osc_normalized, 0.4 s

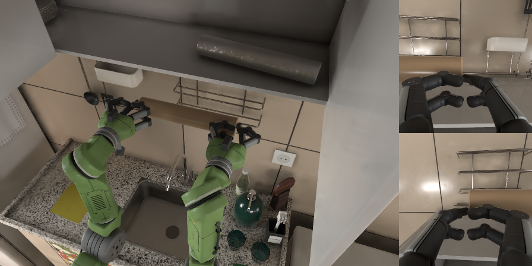R 671 -141 1635, 99 -5 -9, 5 100 0, 0, tips 0 1 147, 18 11 109, -18 11 109, -18 -11 109. L 672 160 1636, 99 3 -10, -3 100 0, 0, tips 0 -1 147, 18 -11 108, -18 -11 108, -18 11 108. Camera 136 -211 2155, 66 22 -72, 32 -95 0

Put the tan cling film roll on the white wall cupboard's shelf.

[-0.320, 0.193, 0.357, -0.008, 0.027, 0.008, 1.00, 0.000, 0.000, 0.000, 0.000, 0.000, 0.000, 0.000, 0.000, 0.000, 0.000, 0.000, 0.000, -0.304, 0.186, 0.354, -0.003, 0.026, 0.037, 1.00, 0.000, 0.000, 0.000, 0.000, 0.000, 0.000, 0.000, 0.000, 0.000, 0.000, 0.000, 0.000]
